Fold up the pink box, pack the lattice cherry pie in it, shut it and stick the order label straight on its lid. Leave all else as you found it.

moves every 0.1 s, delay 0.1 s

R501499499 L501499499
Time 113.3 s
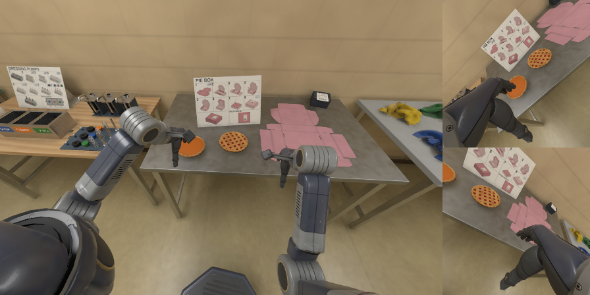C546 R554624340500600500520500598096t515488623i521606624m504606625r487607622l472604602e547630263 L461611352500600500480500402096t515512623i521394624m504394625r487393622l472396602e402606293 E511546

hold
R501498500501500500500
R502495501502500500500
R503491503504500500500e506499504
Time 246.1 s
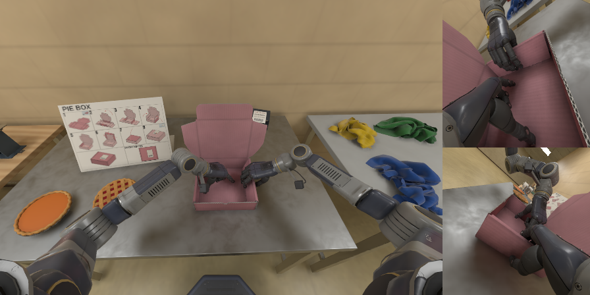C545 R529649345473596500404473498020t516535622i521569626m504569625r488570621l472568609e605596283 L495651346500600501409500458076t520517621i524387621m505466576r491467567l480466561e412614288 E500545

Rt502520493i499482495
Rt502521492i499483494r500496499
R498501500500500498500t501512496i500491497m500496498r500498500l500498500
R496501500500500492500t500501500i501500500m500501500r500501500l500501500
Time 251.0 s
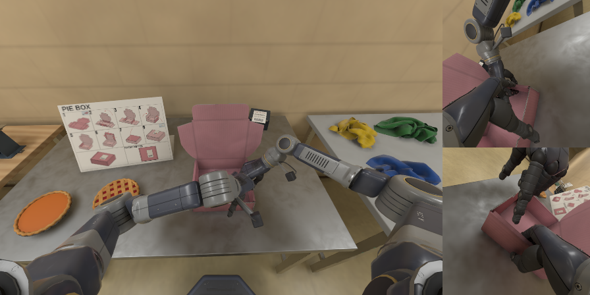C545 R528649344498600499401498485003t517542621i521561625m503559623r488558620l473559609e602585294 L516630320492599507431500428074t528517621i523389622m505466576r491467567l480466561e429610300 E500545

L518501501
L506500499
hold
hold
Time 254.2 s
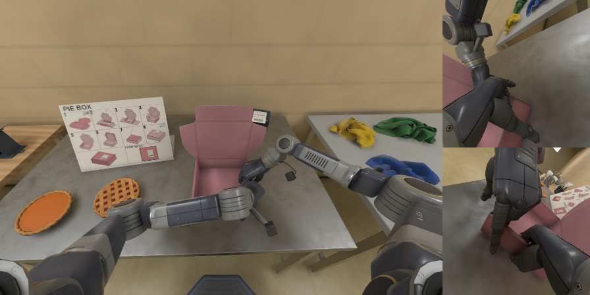C545 R528649345498600500401498485005t516540623i522561626m505559624r488558621l473558609e602585295 L525642322496599513432507427074t528517621i523389622m503465576r491467567l480466561e433615298 E500545

Rt501498499i500504500m500505500r500505500l500505500 Lm503496505
Rt500491501i499505500m500506501r500506501l499509500 Lm503499506
Rt499488501m500503501r500505501 Lm504502505
Rt499491502m500502501 Lm503504503
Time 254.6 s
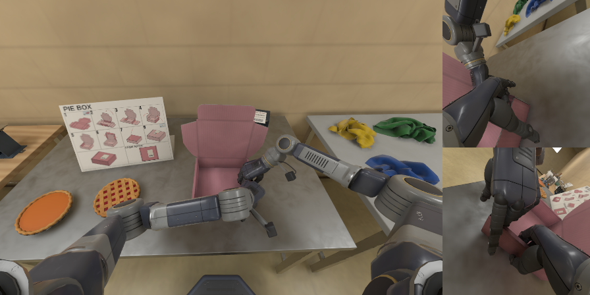C545 R528649345498600500401498485018t516533623i522566626m505566625r488565621l473567609e602585295 L525642322497599513431507428075t528517621i523389622m507463575r491467567l480466561e433615298 E500545

Rr499502500 Lm501504503
Lm497503504
L496523497m496500505
Lm496495506
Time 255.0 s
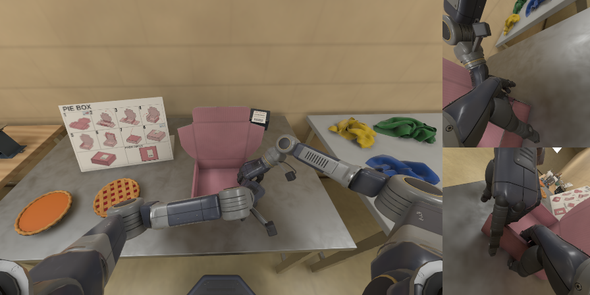C545 R528649345498600500401498485026t515526624i521568626m505567625r488567621l473569609e602585295 L525642322496599512431506428072t528517621i523389622m509469575r491467567l480466561e433615298 E500545

Lm496492504
Lm497491503
Lm498491502
Lm501493503
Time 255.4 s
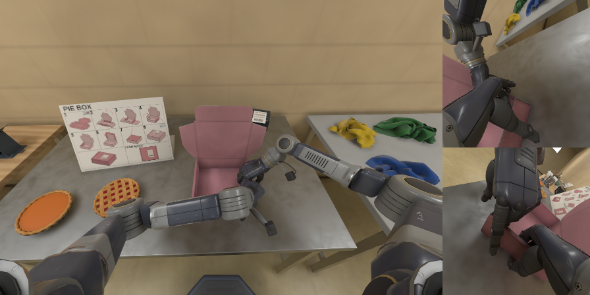C545 R528649345498600500401498485026t515526625i521568626m505567625r487568621l473569609e602585295 L525642322496599512432506427075t528517621i523389622m503465575r491467567l480466561e433615298 E500545

Lm503498505
Lm503502505
R501502502 Lm504505502
Lm504506500
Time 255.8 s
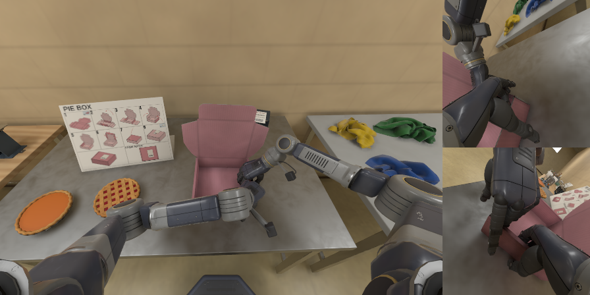C545 R528649345498600500401498485026t515526625i521568626m505567625r487568621l473569609e602585295 L525642322497599513431507428076t528517621i523389622m506462575r491467567l480466561e433615298 E500545

R501502502 Lm503506500
Lm499504502
Lm495500504
Lm495495506
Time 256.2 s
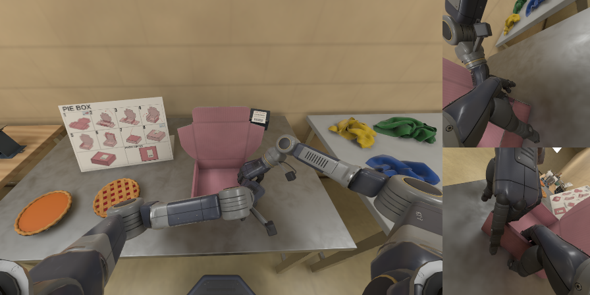C545 R528650345498600500401498485026t515526625i521568626m505567625r487568621l473569609e601585295 L525642323496599512431506428072t528517621i523389622m509470574r491467567l480466561e433615298 E500545

R499491500500501500500 L496514494m496492503
R498471500500505499500 L497494495m497491503
R497455498500507499500e511473499 L496475496495501503500m498491502e506486515
R497450492500508499500e512468497 L493461497498503501500m500496500e500481516
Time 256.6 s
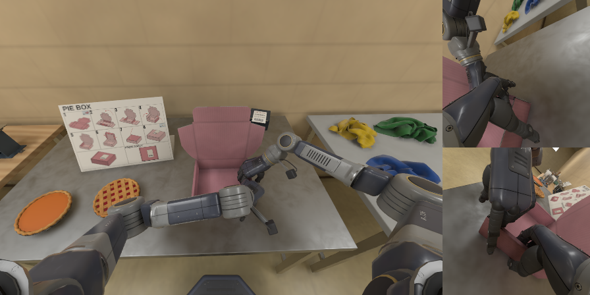C545 R527641345499600500401499490026t515526625i521568626m505567625r487568621l473569609e604578293 L524639321493599508431501427076t528517621i523389622m503462578r491467567l480466561e434612300 E500545

R498456481500507499500e515474489 L484464496499506500500m502503499
R502471465500504499500e519483480 L470479496498511500500m502506498
R505484454500502500500e522489472 L460490497497515500500m502505499
R506488450e522493467 L457494497497516499500
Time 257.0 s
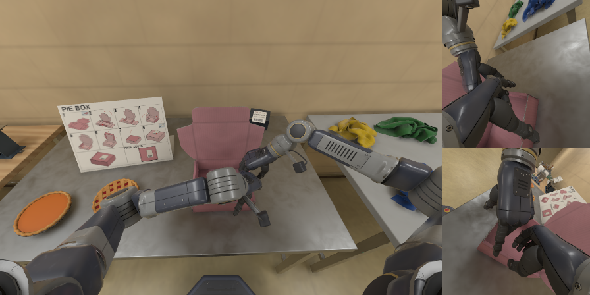C545 R527626336500600500400500498026t515526625i521568626m505567625r487568621l473569609e610570288 L516628320494600507425500434075t528517621i523389622m505463577r491467567l480466561e428608301 E500545

R506489455500501500500e517494470 L457495497498516499500
R505494467i501492499e511494480 L453496501499514500500
R503498478i502488498e505499489 L452495505498512500500
R500499494499499500500i500497499 L456495498497515499500
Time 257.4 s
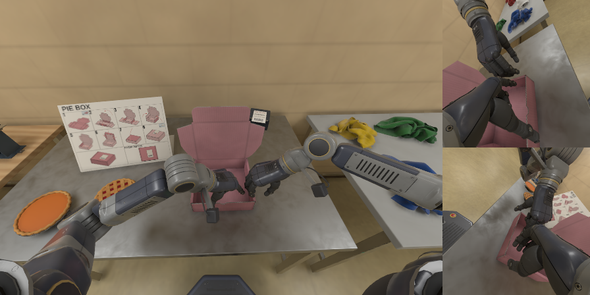C545 R530621319500600501400500500027t515526625i521569626m505567625r487568621l472569609e618566276 L498625318497600506410500456074t528517621i525389622m506465576r491467567l480466561e409609290 E500545

Ri500501500 L457495498497516499500
L457495497497515500500
L457495497498515500500
L458495496498516500500
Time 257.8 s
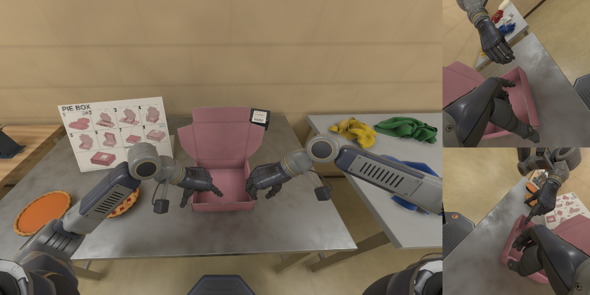C545 R530621317500600500400500499026t515526625i521567625m505567625r487568621l472569609e618567275 L477622317499600503402500481074t528517621i523389622m506465576r491467567l480466561e395609275 E500545

L462496497497515500500
L475497498498510500500
L487499499499505500500
L495500499
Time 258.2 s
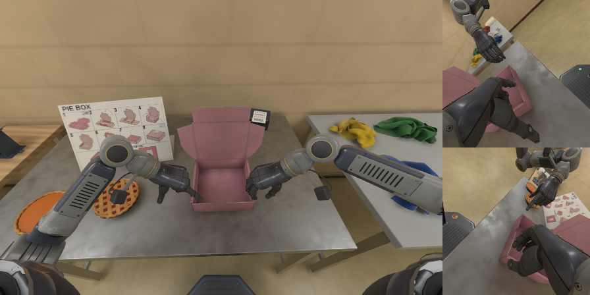C545 R530621317500600500400500499026t515526625i521567625m505567625r487568621l472569609e618567275 L464621316501600501400501498074t528517621i523389622m506465576r491467567l480466561e391607271 E500545

hold
hold
hold
hold
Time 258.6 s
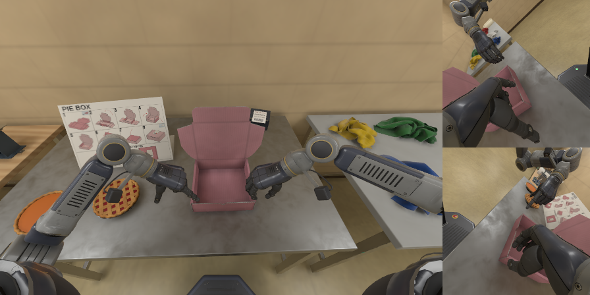C545 R530621317500600500400500499026t515526625i521567625m505567625r487568621l472569609e618567275 L462621316500600500400500500074t528517621i523389622m506465576r491467567l480466561e391607271 E500545

R500499498
R500499497
hold
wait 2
B505503501
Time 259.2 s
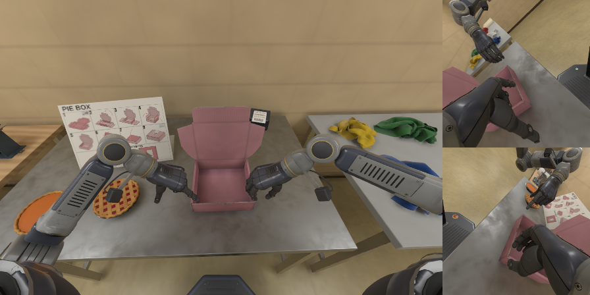C545 R530621317500600500400500499026t515526625i521567625m505567625r487568621l472569609e618567275 L462621316500600500400500500074t528517621i523389622m506465576r491467567l480466561e391607271 E500545

B517510504
R498500501 B530517506
B537520507
B535519507
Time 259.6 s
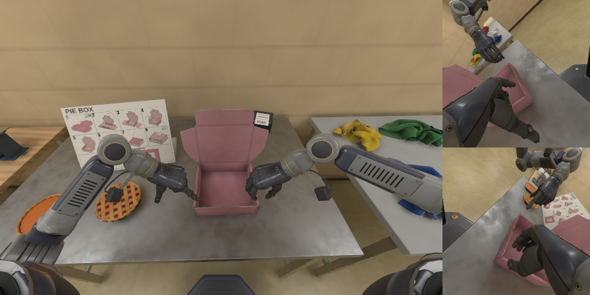C545 R530620318499600501400499499026t515526625i521567625m505567625r487568621l472569609e617567277 L462620317500600501400500500074t528517621i523389622m506465576r491467567l480466561e390607273 E500545

B525514506
B510506503
hold
hold
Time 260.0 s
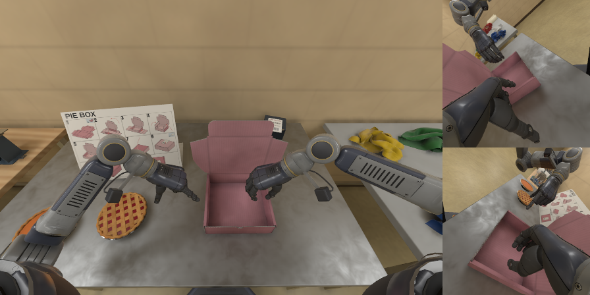C545 R531621315500600499400500499026t515526625i521567625m505567625r487568621l472569609e620567272 L463621315501600500400501500074t528517621i523389622m506465576r491467567l480466561e392607268 E500545

hold
hold
hold
hold
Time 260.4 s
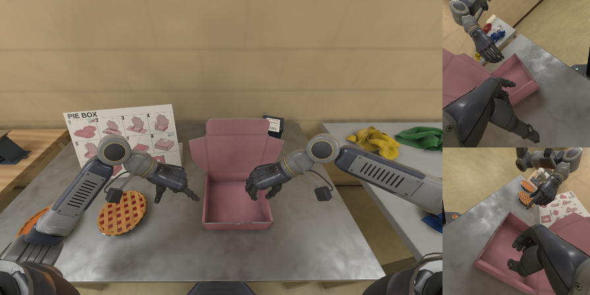C545 R530621317500600500400500499026t515526625i521567625m505567625r487568621l472569609e618567275 L462621316500600500400500500074t528517621i523389622m506465576r491467567l480466561e391607271 E500545

hold
hold
hold
Lt488495502i498507502m500501501r500501508l501500507
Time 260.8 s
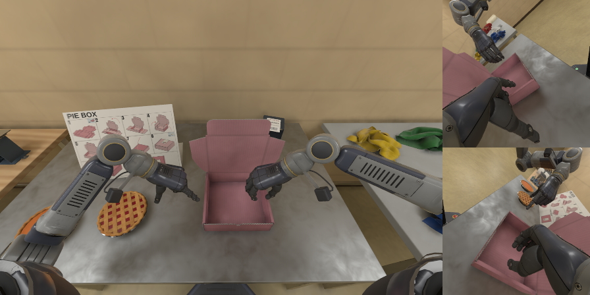C545 R530621317500600500400500499026t515526625i521567625m505567625r487568621l472569609e618567275 L462621316500600500400500500074t528517621i523389622m506465576r491467567l480466561e391607271 E500545

Lt486482503r500500509l501497510
Lt488473504i499520505r500500508l500497510
Lt495471504i502520504m500500501r500501507l500497509
Lt498485503i503520503r500501506
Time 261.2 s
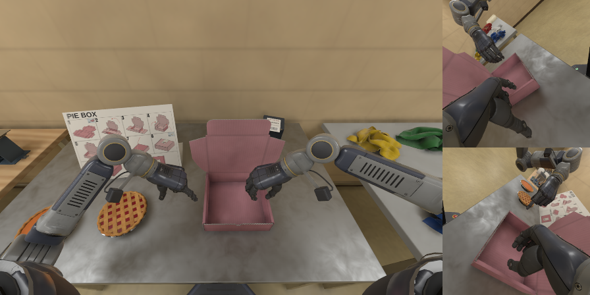C545 R530621317500600500400500499026t515526625i521567625m505567625r487568621l472569609e618567275 L462621316500600500400500500046t514497625i522404627m506466578r491468577l480464572e391607271 E500545

Lt499491501i502520500r500501506l501500505
Lt501491499i500520499r500501504l501500505
Lt502489497i498520497l501500505
Lt502489497i498519495l501500505
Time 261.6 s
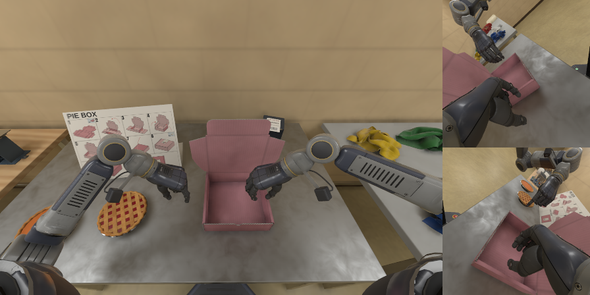C545 R530621317500600500400500499026t515526625i521567625m505567625r487568621l472569609e618567275 L462621316500600500400500500020t513482627i524428628m506466578r491469584l481464578e391607271 E500545

Li498519494l500499505
Li498518492l500499505
Li498514493l501499505
Rt500503500i500493500m499493500r500492500l500493501 Li499509494l501499505
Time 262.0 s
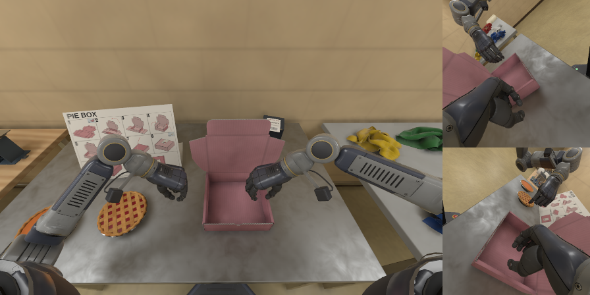C545 R530621317500600500400500499026t515526625i521567625m505567625r487568621l472569609e618567275 L462621316500600500400500500000t515471624i521455619m506466578r491469585l480464585e391607271 E500545

Ri500482494m500483492r501483493l502484497 Li499505495l501499505
Ri500482494m501483492r501483493l503484496 Li499504496l501498505
Ri500482492m501484490r502484491l504485495 Li499503495l501498505
Ri499484491m501485489r502485490l505488493 Li500503495l501497505
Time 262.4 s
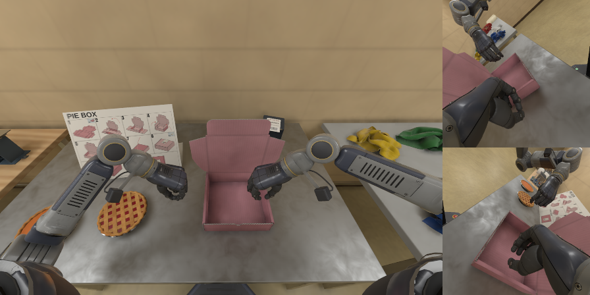C545 R530621317500600500400500499008t515529625i521552621m505552619r488552616l474555606e618567275 L462621316500600500400500500000t515471624i520462614m506466578r491469585l479463590e391607271 E500545

Ri499488492m500486488r502486489l504491494 Li500503495
Ri499493494m500487487r502488488l502494495 Li500504494
Ri500496495m500492489r501492490l502496495 Li499504494
Ri499497495m500496492r500495492 Li499504494
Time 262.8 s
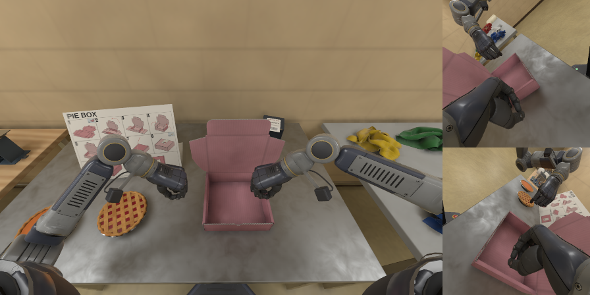C545 R530621317500600500400500499000t515528625i520537612m505532603r491533601l479541599e618567275 L462621316500600500400500500000t515473624i520465608m506466578r491469585l479461595e391607271 E500545

Ri500497495m500498493r500498493 Li500503494
Ri500497495m500499493r500499494 Li500503494
Ri500497494m500499493r500499494 Li500503494
Ri499497494m501500493r500500494 Li500502494
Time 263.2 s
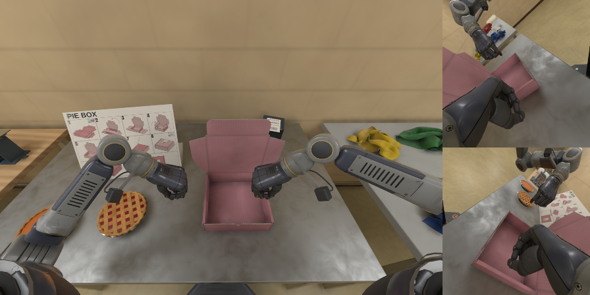C545 R530621317500600500400500499000t515527625i520535607m505531596r491530593l479540595e618567275 L462621316500600500400500500000t515473624i519467602m506466578r491469585l479461595e391607271 E500545

R496500499i499497494m501500494r500500494 L497500499i500502494
R479500499i500497494m500501494r500500495 L484500499i500502494
R460501498i500498494m500501494e481496535 L470501499i500502494
R451502498i500498494m500501494e476493541 L462502499i500502494
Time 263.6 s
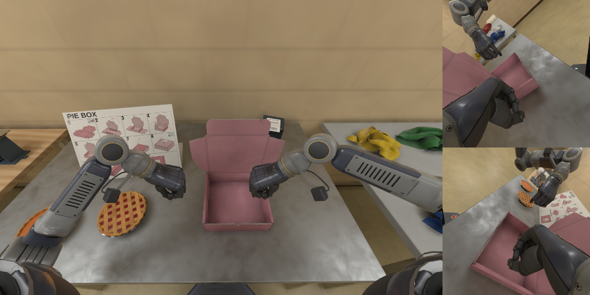C545 R524621317500600500400500499000t515527625i519532600m506531587r491531586l479540595e614566283 L457621316500600500400500500000t515473624i519468596m506466578r491469585l479461595e389607267 E500545

R450502498i500498494m500501494e471495541 L461502498i500501494
R451501498i500498494m500502495e468495539 L463502498i500501494
R452501498i500498493e464494537 L464501498i500501494e488490483
R452501498i500499493m500501498e461496534 L464501499i500501494e484483483
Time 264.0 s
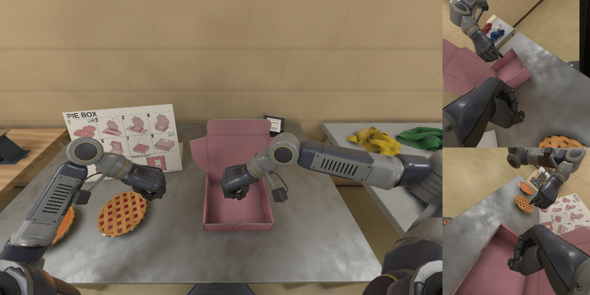C545 R505622316500600500400500499000t515527625i519532596m506533580r491531585l479540595e604564296 L443622316501600500400501500000t515473624i520469591m506466578r491469585l479460595e387607259 E500545

R452502498i500499493e458497531 L464502499i500500494e484480483
R452502498i500499494e456498527 L463502498i500500494e486481485
R453501499i500499494e455499523 L463501498i500499494e489485487
R453501499i500500494e454499520 L464501499i500499494e489482489
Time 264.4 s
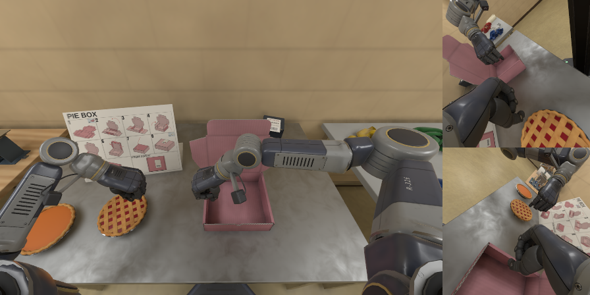C545 R480623316500600500400500499000t515528625i519531588m506534578r491531585l479540595e580562313 L425623316501600500400501500000t515472624i520469583m506466578r491469585l479460595e380598250 E500545

R453501498i500500494e453500516 L465502499i500499495e490482490
R453502498i500501494e453502512 L464501498i500499496e494488493
R453502498i500501494e453503509 L464501498e496490496
R453501498i500501495e452503505 L465501499e493483496
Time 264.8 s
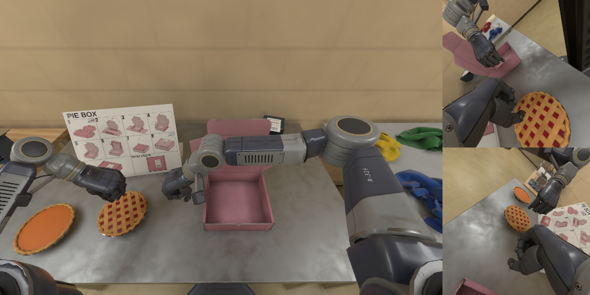C545 R461624316500600500400500499000t515529625i519532581m506534578r491531585l479540595e564562318 L410624315501600500400501500000t515471624i520467577m506466578r491469585l479461595e377593247 E500545

R453501498e452504502 L465502499e492481497
R453501498e453505498 L465503499500499501500e495487500
R455504498e454507495 L467506498e498494502
R465516499e463513493 L477517498500500501500e501502502
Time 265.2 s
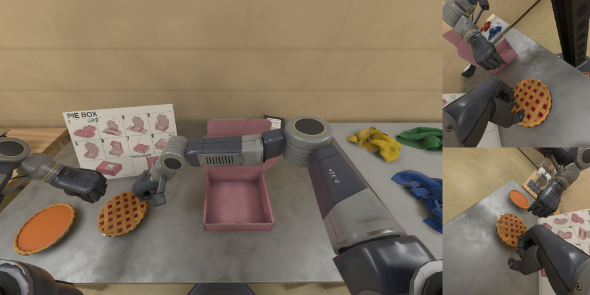C545 R440625315500600500400500499000t515529625i520533577m506534578r491531585l479540595e543563319 L394625315501600500400501499000t515471624i520467576m506466578r491469585l479461595e375587245 E500545

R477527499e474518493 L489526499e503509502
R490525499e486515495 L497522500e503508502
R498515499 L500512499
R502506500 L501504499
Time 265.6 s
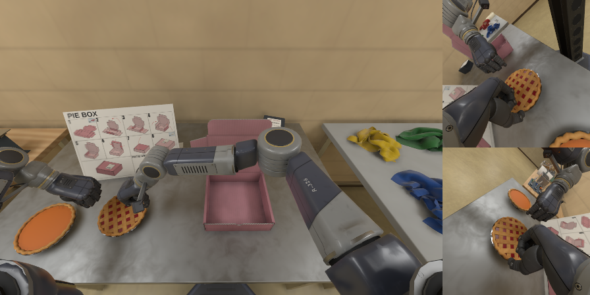C545 R428635315500600500400500499000t515529625i520533577m506534578r491531585l479540595e531570316 L387635315500600500400500499000t515471624i520467576m506466578r491469585l479460595e376590245 E500545

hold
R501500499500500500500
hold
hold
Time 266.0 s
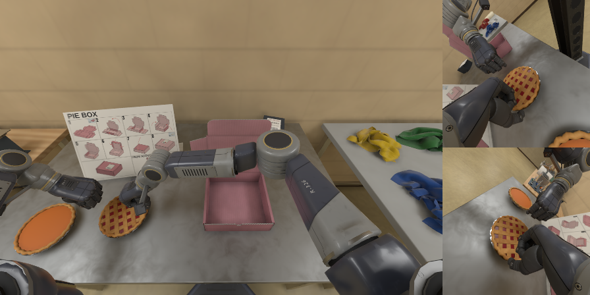C545 R428636315500600500400500499000t515529625i520533577m506534578r491531585l479540595e531571316 L387636315500600500400500499000t515471624i520467576m506466578r491469585l479461595e376590245 E500545

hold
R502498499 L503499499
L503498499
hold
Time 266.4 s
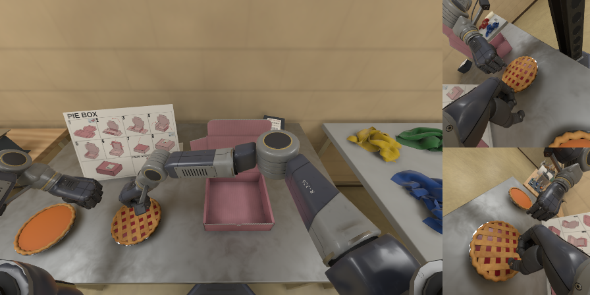C545 R428636315500600500400500499000t515529625i520533577m506534578r491531585l479540595e531570316 L387636315500600500400500499000t515471624i520467576m506466578r491469585l479461595e376590245 E500545

hold
hold
R522503492 L522503492
R540509485e535497508 L542509485
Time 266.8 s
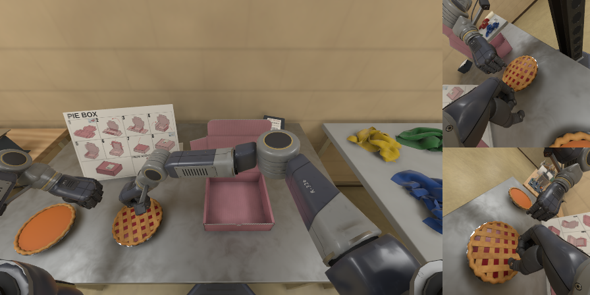C545 R432636314500600500400500499000t515529625i520533577m506534578r491531585l479540595e535570317 L391636314500600500400500499000t515471624i520467576m506466578r491469585l479460595e377592243 E500545

R538519485 L541519485e509519484
R526528489 L529528489e510517489
R511529494 L515528494
R499522498 L508521498
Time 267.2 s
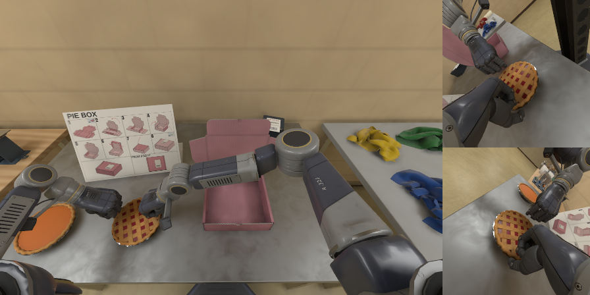C545 R443647310500600500400500499000t515529625i520533577m506534578r491531585l479540595e543573318 L404647310500600500400500499000t515471624i520467576m506466578r491469585l479460595e380599238 E500545

R489511499 L511511500
R485503499 L517503499
R487500498 L515499499
R491499499t501503499 L512499499t500496499
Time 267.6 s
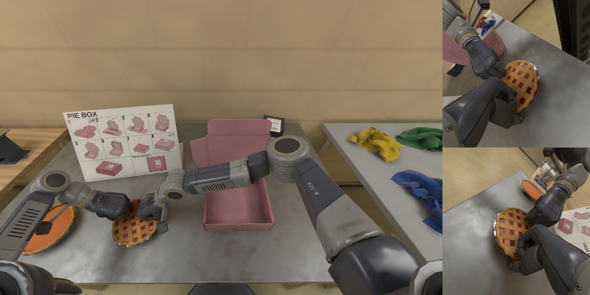C545 R439650310500600500400500499000t515524625i520533577m506534578r491530584l479539595e539576317 L408650309499600500400499499000t515477625i520467576m506466578r491469585l479460595e382602238 E500545

R492499499t507506498l500502501 L511499499t505493499
R492499499t508508498l500501501 L511499500t508490499
R494499498t508510499 Lt508489499
R496499497t507512499r500501501l500501501 Lt508487499
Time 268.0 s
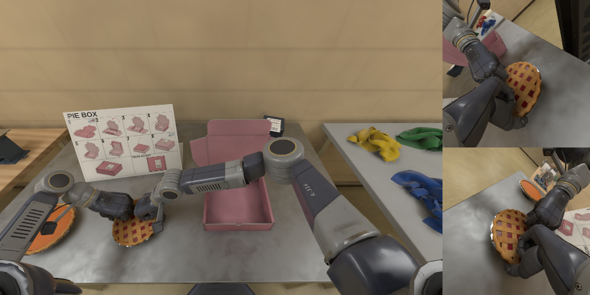C545 R436650310501600500400501499003t520515625i520533577m506534578r491530584l479539595e536577317 L411650310499600500400499499003t519485625i520467576m506466578r491469585l479460595e383603238 E500545

Rt507512499l500502502 Lt508487499
Rt507512499 L505499498
R498498497t505512499l500502503
R498494498t503512499l500502502 L504494498t501487499
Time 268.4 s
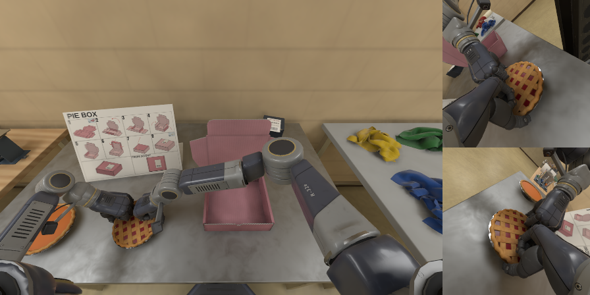C545 R436650310500600500400500499003t524516625i520533577m506534578r491531585l479540596e536577317 L411650310499600500400499499003t525484625i520467576m506466578r491469585l479460595e383603238 E500545

R498489498 L504489498t498487499
R498481498t498512499l501499499e499489502 L504482499t495487499e494491502
R498475499t495512499r500499499e498485502 L504476500t493487498
R499469499t493512499e499484502 L504470499t494488498
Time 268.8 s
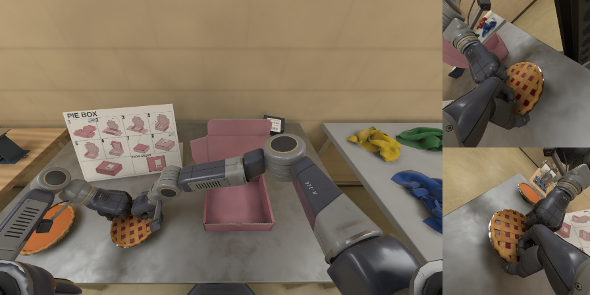C545 R436645310500600500400500499001t524517625i520533577m506534578r491531585l479540597e537574317 L411645309500600500400500499001t521482626i520467576m506466578r491469585l479460595e382601238 E500545

R499463499t493512498l501500499e500482502 L504465499t497488498
R498461498e500481502 L504463499t502490499
R498464498t500511499e501482502 L504465499t507491499
R499476498t506510499 L504477499t508491499e495493506
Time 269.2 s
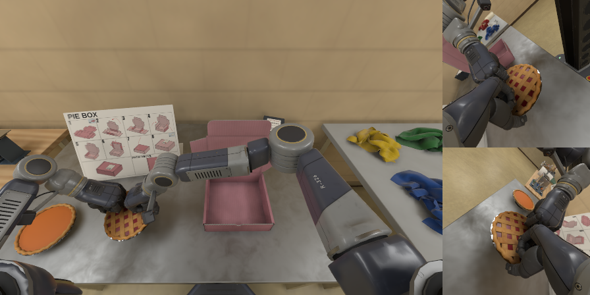C545 R436631310500600500400500499000t516519625i520533577m506534578r491530585l479540596e538566318 L411631309500600500400500499000t518481625i520467576m506466578r491469585l479460595e379595239 E500545

Rt510509499 Lt507491499
Rt512508499 Lt505491499
Rt510508498 Lt503491499
Rt505508499 Lt499491499
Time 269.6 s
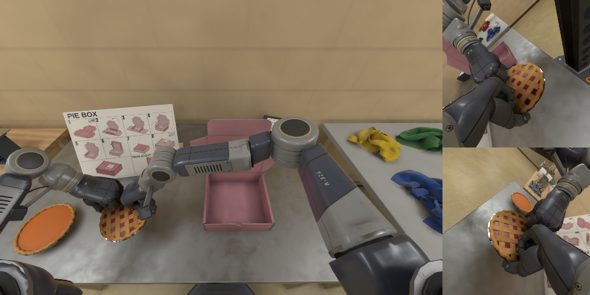C545 R436628310500600500400500499000t528519625i520533577m506534578r491530585l479540596e538563318 L412627309500600500400500499000t526480625i520467576m506466578r491469585l479460595e378593240 E500545

Rt499509499 Lt496491499
Rt492509499 Lt494491499
R499497499t488509499 Lt494490499
Rt486510498
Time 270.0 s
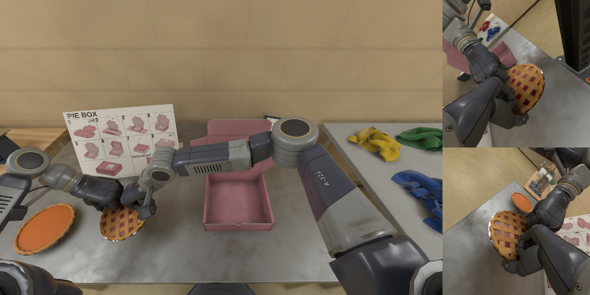C545 R436628310500600500400500499000t524520625i520533577m506534578r491530585l479540596e538563318 L412627309500600500400500499000t520480625i520467576m506466578r491469585l479460595e378593240 E500545

Lt499491499
Rt497509499 Lt503492499
Rt506508499 Lt507492499
Rt513507499 Lt507492499
